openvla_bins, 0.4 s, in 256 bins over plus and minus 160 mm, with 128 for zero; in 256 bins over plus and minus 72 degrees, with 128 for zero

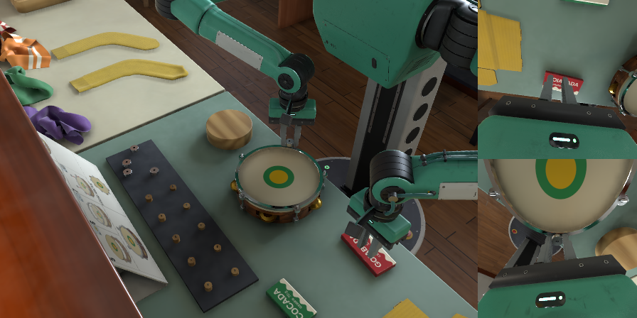R 131 -48 1185, 2 71 71, -100 -4 8, 21. L 261 178 927, 0 71 71, -57 -58 58, 18. Base. Camera 877, -1 -71 -71

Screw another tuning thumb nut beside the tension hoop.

128 128 128 130 191 191 26 128 128 128 128 128 128 41 128 128 128
